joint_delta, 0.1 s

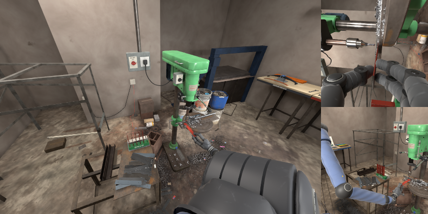R joints -27 38 20 66 12 40 -130, 494 -936 198, 98 -20 8, 8 -1 -100, 0, tips 0 -11 176, 15 11 177, -15 11 177. Torso joints 827. Base. Head -45 32. Camera 114 -74 1084, 60 -60 -53, -71 -71 0

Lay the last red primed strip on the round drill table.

R501500500500500500500505t500497500i500503500m500503500 B500500500 E501500
